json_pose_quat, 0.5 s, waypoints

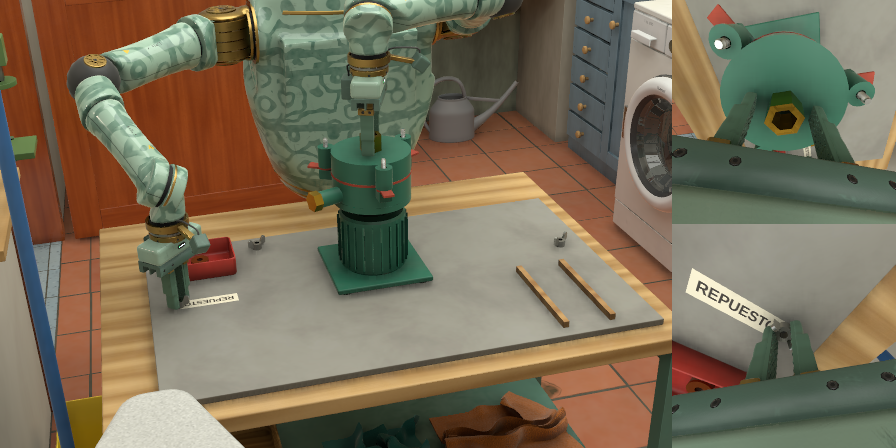R 522 -407 30, 0 1 -100, 71 -71 -1, 16. L 489 -55 255, 0 0 -100, 92 -39 0, 58. Base. Camera 1910 -436 836, -87 19 -45, 24 97 -4
{"right": {"position": [0.522, -0.407, 0.030], "rotation": [0.004, -0.924, -0.382, 0.000], "gripper": 0.016}, "left": {"position": [0.489, -0.055, 0.255], "rotation": [0.000, 0.833, 0.553, -0.003], "gripper": 0.058}, "base": [0.000, 0.000, 0.000]}

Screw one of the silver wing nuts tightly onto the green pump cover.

{"right": {"position": [0.530, -0.344, 0.133], "rotation": [0.004, -0.787, -0.616, -0.002], "gripper": 0.000}, "left": {"position": [0.495, 0.021, 0.287], "rotation": [-0.002, 0.749, 0.663, 0.000], "gripper": 0.054}}
